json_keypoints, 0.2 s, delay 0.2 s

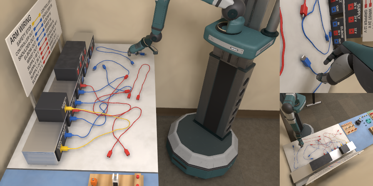R 300 -501 872, -25 -52 -82, 90 -43 0, 17, tips 15 24 124, 15 69 125, 6 43 74. Base. Camera 1272 588 1814, -52 -54 -66, -73 68 1
{"arm": {"points": [329.6, -439.2, 969.9, 283.1, -493.5, 871.7, 316.8, -509.5, 871.7], "thumb": [14.9, 23.9, 124.5], "index": [15.2, 69.2, 125.3], "middle": [6.2, 43.3, 74.4]}, "base": [0.0, 0.0, 0.000]}

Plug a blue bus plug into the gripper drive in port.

{"arm": {"points": [337.2, -460.5, 938.3, 293.4, -494.3, 830.2, 324.8, -514.5, 830.2], "thumb": [14.7, 24.5, 124.3], "index": [14.7, 69.4, 125.2], "middle": [6.2, 43.3, 74.5]}, "base": [-0.2, 0.0, 0.000]}
